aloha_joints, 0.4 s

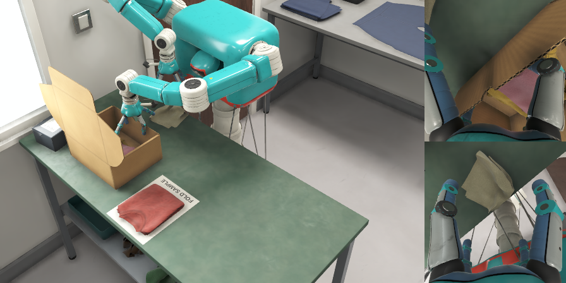R joints 123 41 -103 143 -80 53 112, 225 -100 149, 0 1 -100, -100 -9 0, 126, tips 0 -73 123, 73 0 123, 0 73 123, -73 0 123. L joints 89 14 -77 73 -93 85 172, 453 -41 88, 1 0 -100, -9 100 0, 91, tips 0 51 123, 96 0 108, 0 -53 124, -96 0 108. Torso joints 416. Base. Camera 1192 1290 1257, -50 -58 -64, -74 67 -3
[1.558, 0.238, -1.352, 1.281, -1.617, 1.480, 2.997, 0.72, 0.000, 0.051, 0.123, 0.096, 0.000, 0.108, 0.000, -0.053, 0.124, -0.096, 0.000, 0.108, 2.145, 0.713, -1.790, 2.491, -1.396, 0.919, 1.955, 1.00, 0.000, -0.073, 0.123, 0.073, 0.000, 0.123, 0.000, 0.073, 0.123, -0.073, 0.000, 0.123, 0.416, 0.000, 0.000, 0.000]

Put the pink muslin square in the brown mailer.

[1.602, 0.254, -1.316, 1.257, -1.579, 1.517, 2.937, 0.00, 0.000, 0.004, 0.108, 0.091, 0.000, 0.112, 0.000, 0.007, 0.099, -0.090, 0.000, 0.114, 2.145, 0.713, -1.790, 2.491, -1.396, 0.919, 1.954, 1.00, 0.000, -0.073, 0.123, 0.072, 0.000, 0.123, 0.000, 0.073, 0.122, -0.072, 0.000, 0.123, 0.416, 0.000, 0.000, 0.000]
